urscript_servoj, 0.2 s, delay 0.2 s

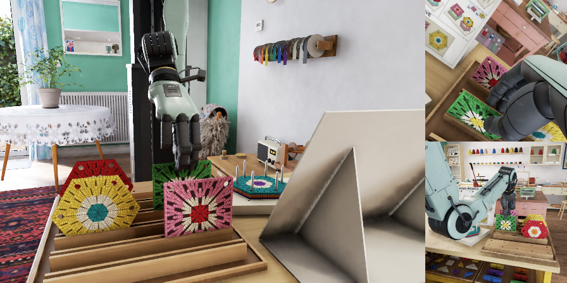R joints 28 13 103 11 -82 -17, 605 -209 137, 0 0 -100, 99 -15 0, 18, tips 19 38 149, 31 74 150, 8 75 150, -13 49 80. Torso joints 701. Camera 1164 -453 304, -85 48 -20, 49 87 2
servoj([0.4823, 0.2340, 1.8008, 0.1994, -1.4236, -0.2987])
rq_move(216)
set_thumb([0.019, 0.038, 0.149])
set_index([0.031, 0.074, 0.150])
set_middle([0.008, 0.075, 0.150])
set_ring([-0.013, 0.049, 0.080])
set_torso([0.701])

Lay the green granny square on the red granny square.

servoj([0.4805, 0.2241, 1.7972, 0.1964, -1.4008, -0.3030])
set_ring([-0.013, 0.049, 0.079])
